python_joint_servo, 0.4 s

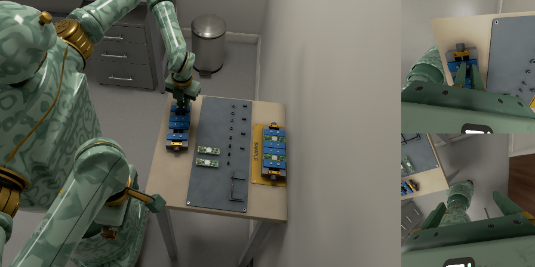R joints 136 54 -96 125 -99 120 -148, 348 -212 1155, 0 0 -100, 0 -100 0, 110. L joints 114 64 -124 127 107 -83 161, 380 284 905, 1 0 -100, 96 -28 0, 12. Torso joints 309. Base. Camera 525 -419 1804, -6 55 -83, 99 13 1
right.servo_j([2.366, 0.936, -1.669, 2.188, -1.723, 2.093, -2.586])
right.gripper.move(0.110)
left.servo_j([1.981, 1.114, -2.160, 2.224, 1.860, -1.447, 2.803])
left.gripper.move(0.012)
torso.move(0.309)
base.move(0.000, 0.000, 0.000)

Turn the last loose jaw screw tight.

left.servo_j([1.967, 1.117, -2.159, 2.221, 1.845, -1.432, 2.787])
left.gripper.move(0.000)
